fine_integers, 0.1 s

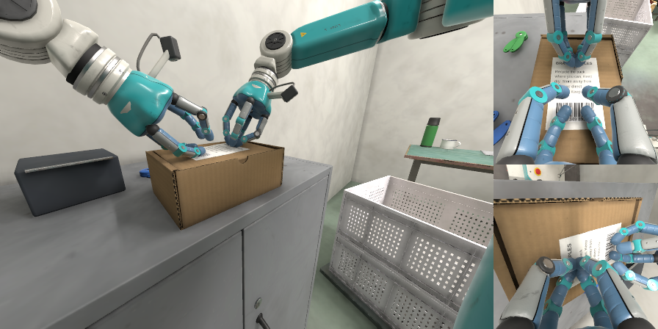R 423 -259 997, 0 57 -82, 71 58 40, 0, tips 0 -6 121, 6 0 123, 0 7 123, -5 0 122. L 421 -182 1004, 2 -79 -62, -70 -45 55, 23, tips 0 20 123, 20 0 123, 0 -17 122, -18 0 123. Base. Head -40 17. Camera 147 -60 1052, 73 -62 -30, -65 -76 0
42318,-25858,99681,-10687,-25842,-8087,0,0,-628,12109,557,0,12340,0,698,12292,-506,0,12236,42073,-18195,100440,21091,-8502,4346,2316,0,1980,12307,1951,0,12314,0,-1677,12210,-1846,0,12280,0,0,0,-7012,3017

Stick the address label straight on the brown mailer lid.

42327,-24647,99395,-10670,-25826,-8037,0,0,137,11661,-1098,0,11187,0,-981,11299,1067,0,11239,42084,-18054,100101,21129,-8478,4278,2992,0,1920,12328,1940,0,12317,0,-2427,12409,-2067,0,12373,1,-2,-1,-7007,3016
